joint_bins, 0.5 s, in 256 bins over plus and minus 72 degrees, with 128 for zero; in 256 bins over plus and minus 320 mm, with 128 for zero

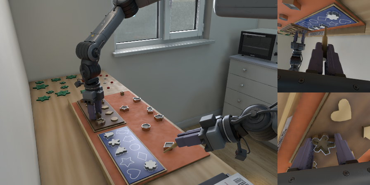R joints 70 40 -112 64 -53 1 -13, 515 -367 38, 0 0 -100, -76 -65 0, 44. L joints 60 53 -125 111 23 -9 54, 397 93 132, 48 -72 -50, 83 55 0, 11. Torso joints 768. Base. Camera 744 485 499, -44 -81 -39, -88 48 -3

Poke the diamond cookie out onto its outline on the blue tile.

128 128 128 128 128 128 128 160 128 128 128 128 128 128 128 0 128 128 128 128
